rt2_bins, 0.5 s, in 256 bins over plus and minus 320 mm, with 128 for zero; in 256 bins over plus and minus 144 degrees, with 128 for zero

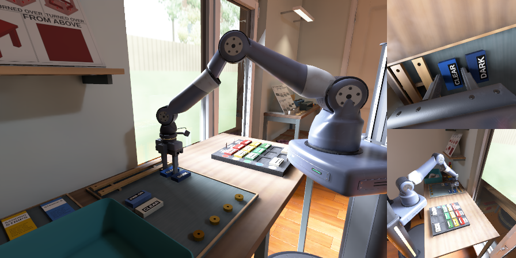R 600 -202 30, -1 0 -100, -69 73 0, 48. Base. Camera 603 598 395, -12 -96 -24, -99 13 -1

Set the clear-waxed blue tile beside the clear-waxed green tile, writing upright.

0 128 128 128 128 128 128 185 128 128 128
